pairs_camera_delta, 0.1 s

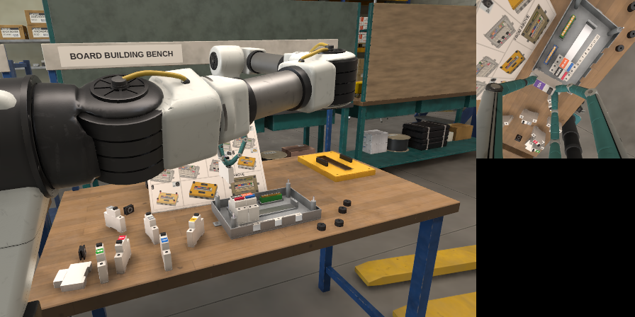R -28 10 956, 2 95 31, 40 27 -87, 28, tips 0 -51 201, 6 1 199, -5 1 199. Base. Camera 497, -3 -95 -30

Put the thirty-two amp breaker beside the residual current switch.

position x=+72 y=-13 z=-2 rotation rx=+0.1 ry=+2.0 rz=+0.2 grip=+4 thumb thumb_x=+0 thumb_y=+35 thumb_z=-5 index index_x=-16 index_y=-24 index_z=-13 middle middle_x=+16 middle_y=-25 middle_z=-13 | base forward=+0 left=+0 turn_left=+0.0
